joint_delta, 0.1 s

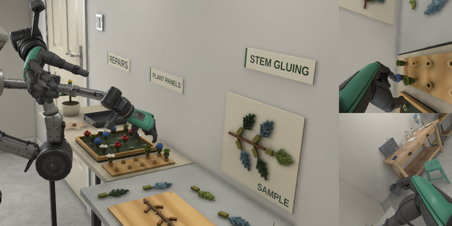R joints 71 6 5 135 -76 -113 67, 358 -452 1223, 73 -58 -35, -65 -75 -10, 96, tips 15 -12 123, 21 106 124, 4 106 125, -13 107 122, -28 104 102. L joints 92 20 -82 79 37 -72 22, 683 55 878, 27 46 -84, -85 52 1, 25, tips 15 -19 124, 15 -75 126, 6 -43 74, -10 -41 66, -21 -39 59. Torso joints 178. Base. Camera 271 -1342 1414, 32 90 -28, 94 -33 3

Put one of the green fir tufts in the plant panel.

R500500499500499500500500 L483479494482485521505501t500500500i500501500m500500500r500500499l501500499 B500500500
